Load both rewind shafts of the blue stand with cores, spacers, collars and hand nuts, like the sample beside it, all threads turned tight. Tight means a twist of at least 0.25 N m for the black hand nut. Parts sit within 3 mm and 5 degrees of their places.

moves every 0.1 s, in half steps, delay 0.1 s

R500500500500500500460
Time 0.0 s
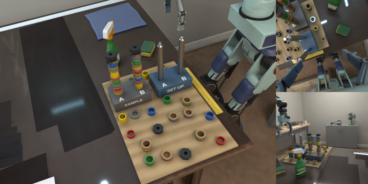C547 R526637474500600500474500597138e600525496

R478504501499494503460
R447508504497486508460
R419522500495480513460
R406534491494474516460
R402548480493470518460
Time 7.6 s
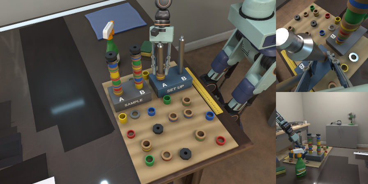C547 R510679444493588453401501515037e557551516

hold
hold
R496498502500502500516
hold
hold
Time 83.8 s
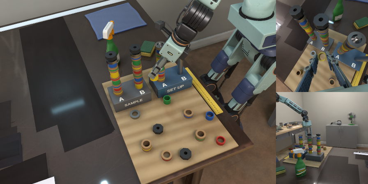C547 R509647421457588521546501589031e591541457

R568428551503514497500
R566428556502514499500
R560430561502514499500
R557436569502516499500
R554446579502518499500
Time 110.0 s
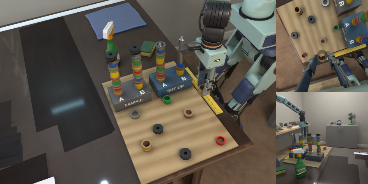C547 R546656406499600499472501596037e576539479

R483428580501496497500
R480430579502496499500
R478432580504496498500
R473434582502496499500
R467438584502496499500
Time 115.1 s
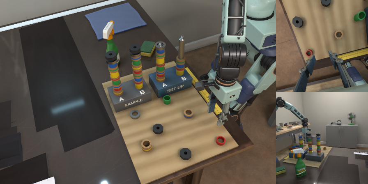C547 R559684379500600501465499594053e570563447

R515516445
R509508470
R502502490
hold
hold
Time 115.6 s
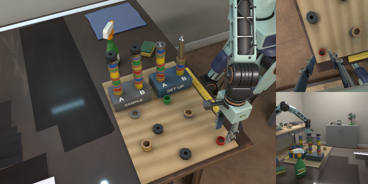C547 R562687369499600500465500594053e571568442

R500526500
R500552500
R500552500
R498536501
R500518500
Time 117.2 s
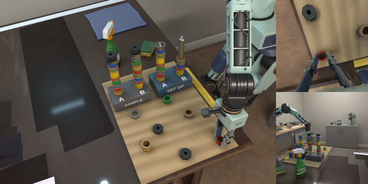C547 R562697369500600500464500593032e570574439

hold
hold
hold
R496472511
R490442522
R483424540
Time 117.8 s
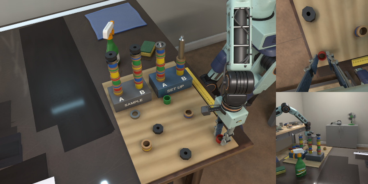C547 R560689373500600499464501593031e570569442

R480424555
R477426562
R475428568e497442569
R474432570
R474432570
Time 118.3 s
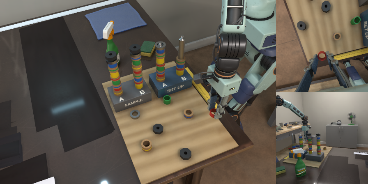C547 R554671389500600499465501594031e571551460

R475432572
R475432572
R473434573
R475436572
R475436572
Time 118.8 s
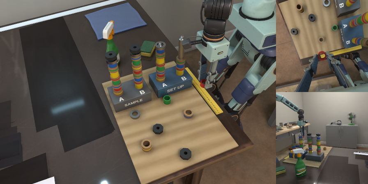C547 R546650411500600499465500594031e578538479

R475436577
R475438577
R475440577
R474442579
R473448582
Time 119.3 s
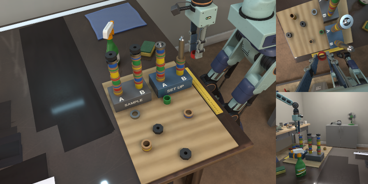C547 R540635430500600499465501594031e591529492

R470456585
R471466587
R475480572
R480494555
R488500527
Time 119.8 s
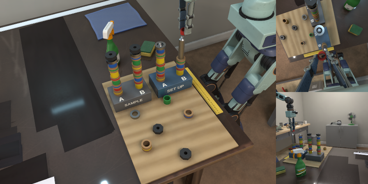C547 R532627451500600500465500594031e599526498

hold
hold
hold
R500526500
R500550500e476506506
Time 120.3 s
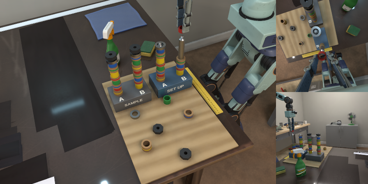C547 R532630452500600500465500594031e598526498

R500548500
R502540499
R501554497
R499580498
R497592499
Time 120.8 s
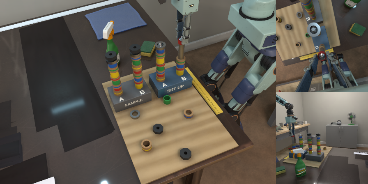C547 R532646452501600500465500594032e589529498

R500588500
R500564500
R500534500
R502516499
hold
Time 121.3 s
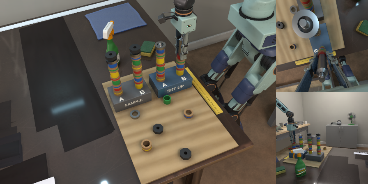C547 R532661451500600500465500594031e580533497

hold
R500500500500500500528
hold
hold
hold
hold
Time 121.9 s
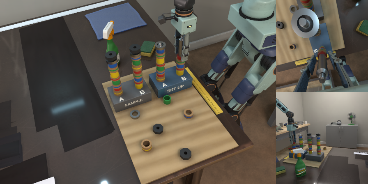C547 R532661451500600500465500594059e580533497

hold
R504500500
R531496502500500504500
R562492497497500508500
R574494474495500513500
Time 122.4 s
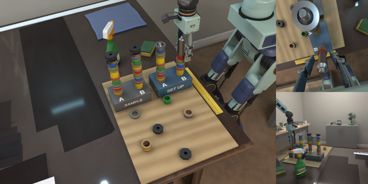C547 R541660451496600498465500594059e587530496

R565504443494500516500
R527514418495500513500
R491522406496500511500
R466526403496500511500e443530451
R456524406496500511500
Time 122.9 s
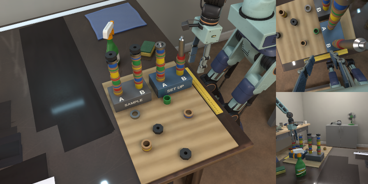C547 R544664430484599495465499594059e586532486

R447522410495500509500
R443524414495500509500
R437526416495500509500
R435524417496500511500
R433522422496500511500
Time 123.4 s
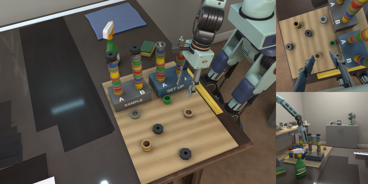C547 R527671403476597491465500594059e574544470

R429522424495500509500
R425524424495500509500
R425524428495500509500
R425522428495500509500
R423524429497500508500
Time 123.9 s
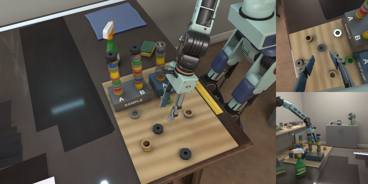C547 R507678382469594488465500594059e564561456

R427526427499500507500e467586460
R431526428498500505500e471594458
R444520442
R462514458
R478506479
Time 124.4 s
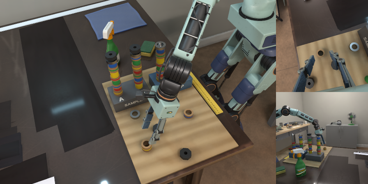C547 R494683367467594488465499594059e558584445

R491504495
hold
hold
hold
hold
R500526500
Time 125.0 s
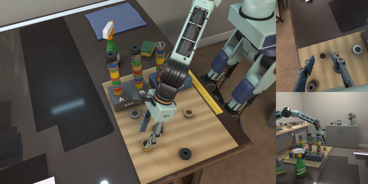C547 R493684366467593488465500594059e558585445

R499552498
R501552497
R499534498
R500516500
hold
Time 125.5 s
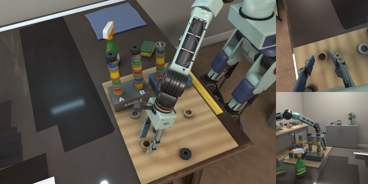C547 R493694366467593488465500594059e557591443

hold
R500500500500500500475
hold
hold
hold
hold
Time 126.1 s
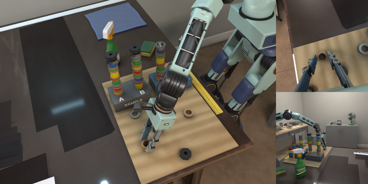C547 R493694366467593487465500594037e557591443

hold
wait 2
R506472513500504500500
R513444529500510500500
R520424546498516501500
R528426560500516500500
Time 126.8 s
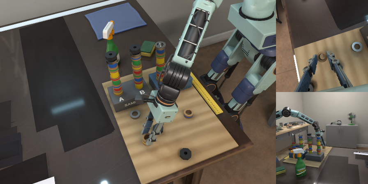C547 R496684372465593489471501596037e560578446

R532426569502516499500
R534432572502518499500
R535434574502518499500e531418550
R537432573501516497500e534424553
R537432575501516497500e540428552
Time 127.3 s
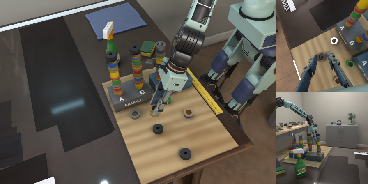C547 R506663394464593495488501599037e569553459

R537434575502518499500
R537436573502518499500
R537436573502518499500
R537436575501518497500
R539436575501518497500
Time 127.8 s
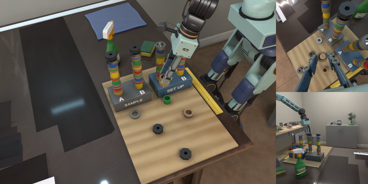C547 R516645415464593501505501600037e584536474

R540436576502518499500
R540438576504520498500
R538440577501520497500
R539444579501520497500
R543454584502520499500
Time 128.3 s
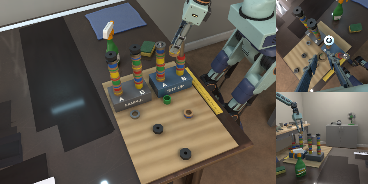C547 R525630434465593507521501598037e602526488

R541464584502520499500
R533480571502514499500
R521492548502508499500
R509498526
R504500514501504497500
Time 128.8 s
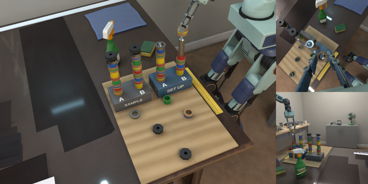C547 R533625451465593511532501595037e616523496

R502500505
R501500502502500499500
hold
hold
R500520500
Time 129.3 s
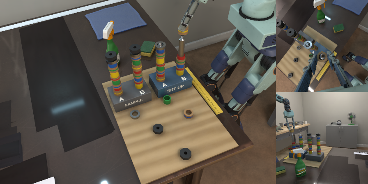C547 R533625451466593512533500595037e616523496

R498538501
R497540499
R499536498
R502548499
R500568500
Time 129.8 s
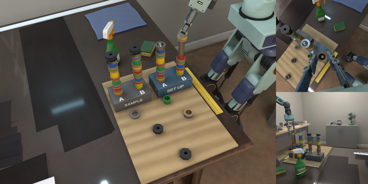C547 R533639451466593512533500595037e610524493

R498574501
R500570500
R502552499
R502534499
R500516500
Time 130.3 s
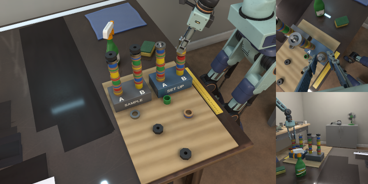C547 R533653451466593512533500595037e601526488

hold
R500500500
hold
R500500500500500500516
hold
hold
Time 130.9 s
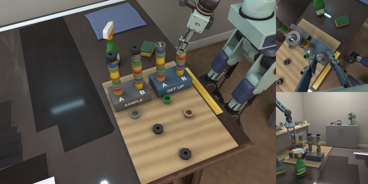C547 R533653451466593512532500595051e601526488

hold
R503502497500502500500
R518518486499512498500
R533538470498522496500
R530552454498528496500
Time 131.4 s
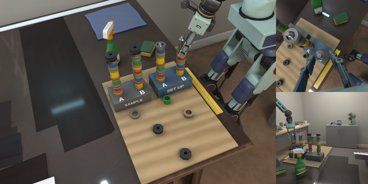C547 R538659447469594515543500590053e598528484

R514558442496532495500
R489560435496534495500
R467558436496534495500e425556439
R449556439496534495500
R436552449494534496500
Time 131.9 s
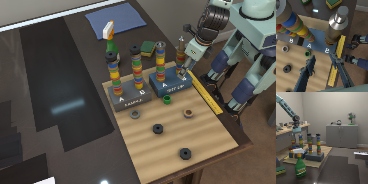C547 R532673431478595520568500574053e579541467

R433548457494534496500
R436542463494532496500
R443536470495526498500
R457526477496520500500
R477514486496510500500
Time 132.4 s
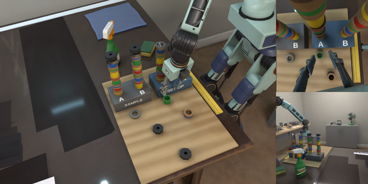C547 R517684421488597522585499552053e565558458

hold
hold
R502498499499500503500
hold
R500500500500500500500
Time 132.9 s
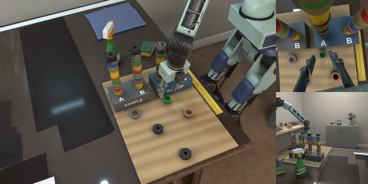C547 R516685421487597521586500551053e565558458

hold
R500504500
R500526500
R501548502
R501550502
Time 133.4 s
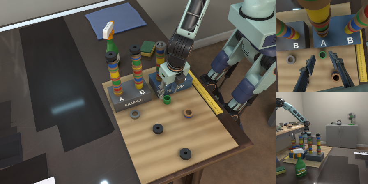C547 R516692421488597521586500551053e564561456

R499536503
R498516501
R500506500
hold
R500500500500500500476
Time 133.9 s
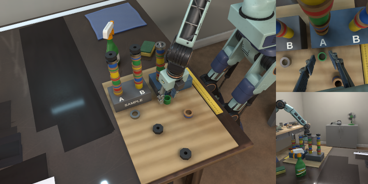C547 R516695421488597521586500551053e562564455

hold
hold
hold
hold
hold
R500500500500500500495
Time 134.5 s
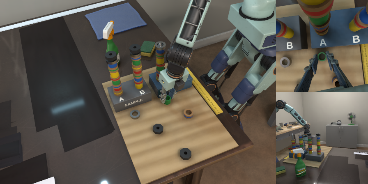C547 R516695421488597521586500551032e562564455

hold
hold
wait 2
R504468500500494500500
R510434502500488500500e519454529
R518410505500486500500e528440538
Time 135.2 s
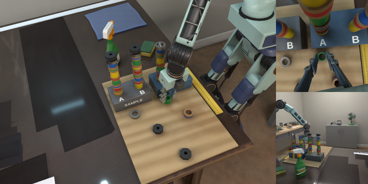C547 R516690421487597520584500554032e565559458

R521402508502486499500e537436540
R524398509502486499500
R523398514502488499500
R523398518501488497500
R522400521501488497500
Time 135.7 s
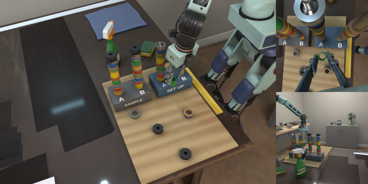C547 R523660425484597518576501565032e577542470

R518400527500490500500
R518404531500490500500
R517406543502488499500
R517412554502488499500
R519428568502490499500
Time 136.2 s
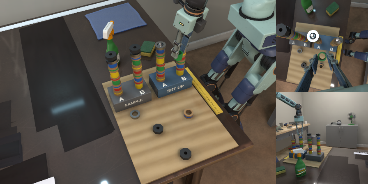C547 R527636434482597516569501573032e594529484

R521444578502490499500
R520470570502492499500
R517490554
R510500528502498499500
hold
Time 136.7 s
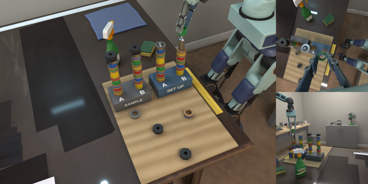C547 R533626451481597515563501578032e608524493

R498500501
hold
R500504500
R499522498
R499540498
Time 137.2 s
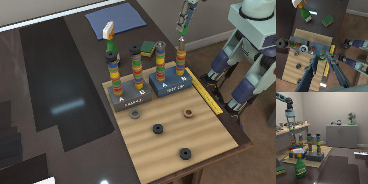C547 R533628451481597515563500578032e607524493

R498542501
R498536501
R500550500
R502570499
R499558498
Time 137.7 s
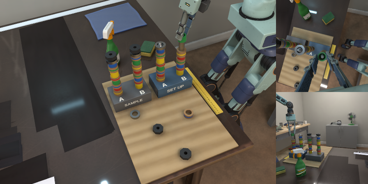C547 R533640451481597515563500578032e600526490

R499536498
R499516498
hold
hold
R499500498499500498528
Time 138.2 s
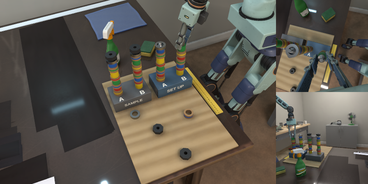C547 R533647451481597515563500578031e597527488

hold
R500500500500500500500
hold
hold
hold
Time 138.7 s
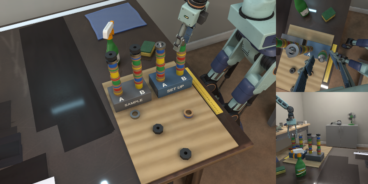C547 R532647451481597515563500578059e597527488

R503502497
R517518479
R531540456
R530556434e459522461
R519564419
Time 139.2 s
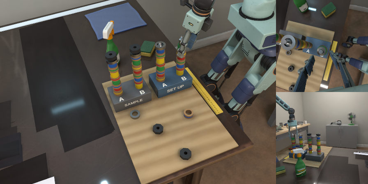C547 R538657440481597516563500578059e593530483

R505568413
R498568411
R494566411
R493564414
R495564413
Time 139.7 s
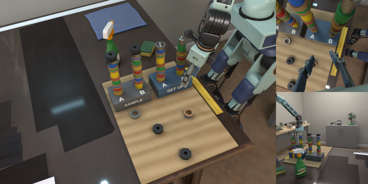C547 R537675416482597516563499578059e579544463

R496564412498500501500
R495552430
R495538450
R497520473e489522485
R499504492
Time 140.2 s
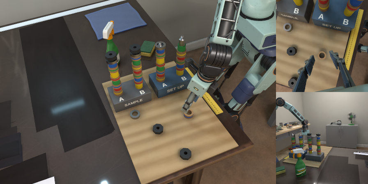C547 R537686401481597516563499577059e573558450

hold
hold
R500526500
R498552501
R500554500
